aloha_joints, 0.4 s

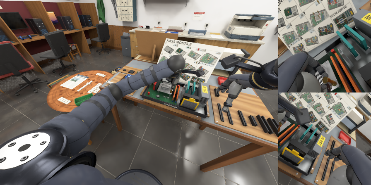R joints 106 47 -80 119 -105 92 -110, 499 -151 996, 0 0 -100, 100 0 0, 96, tips 15 -12 123, 21 106 124, 4 106 125, -13 107 122, -28 104 102. L joints 70 16 -54 92 35 -100 54, 617 46 895, 1 0 -100, -100 -3 -1, 3, tips 15 -35 124, 15 -61 125, 7 -44 63, -10 -41 57, -21 -41 52. Torso joints 545. Base. Camera 125 36 1262, 66 32 -68, 44 -90 0
[1.222, 0.275, -0.949, 1.606, 0.610, -1.740, 0.949, 0.03, 0.015, -0.035, 0.124, 0.015, -0.061, 0.125, 0.007, -0.044, 0.063, -0.010, -0.041, 0.057, -0.021, -0.041, 0.052, 1.842, 0.815, -1.392, 2.073, -1.841, 1.607, -1.911, 1.00, 0.015, -0.012, 0.123, 0.021, 0.106, 0.124, 0.004, 0.106, 0.125, -0.013, 0.107, 0.122, -0.028, 0.104, 0.102, 0.545, 0.000, 0.000, 0.000]

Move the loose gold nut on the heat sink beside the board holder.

[1.250, 0.277, -0.928, 1.607, 0.631, -1.769, 0.935, 0.00, 0.017, -0.046, 0.120, 0.017, -0.051, 0.122, 0.007, -0.045, 0.063, -0.010, -0.042, 0.056, -0.021, -0.042, 0.051, 1.842, 0.816, -1.392, 2.074, -1.841, 1.607, -1.911, 1.00, 0.015, -0.012, 0.123, 0.021, 0.106, 0.124, 0.004, 0.106, 0.125, -0.013, 0.107, 0.122, -0.028, 0.104, 0.102, 0.545, 0.000, 0.000, 0.000]
